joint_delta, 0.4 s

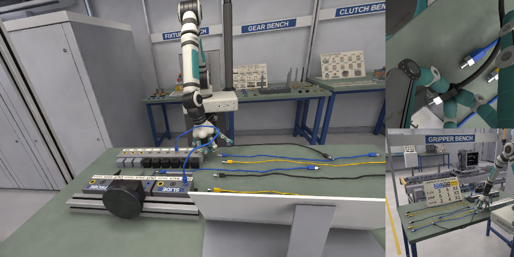R joints 1 21 132 29 30 -24, 445 52 37, 1 24 -97, 100 -6 0, 13, tips 0 -15 132, 98 -32 141, 9 12 132, -8 12 131, -97 -32 142. Torso joints 659. Base. Camera 1152 86 473, -90 -13 -41, -10 99 -11

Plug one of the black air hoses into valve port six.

R509488494484517510487t500512490i502499499m497492495r499492497l497499498
